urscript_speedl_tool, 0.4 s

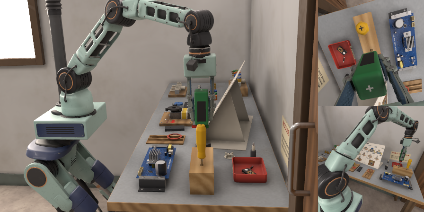R 115 351 1115, 1 100 -1, -99 1 12, 41. Base. Camera 556, -1 28 96, 100 5 0

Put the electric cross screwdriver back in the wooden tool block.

speedl(in_tool([-0.003, 0.002, 0.093, 0.00, 0.00, 0.00]), a=5)
rq_move(197)
set_base([0.000, 0.000, 0.000])
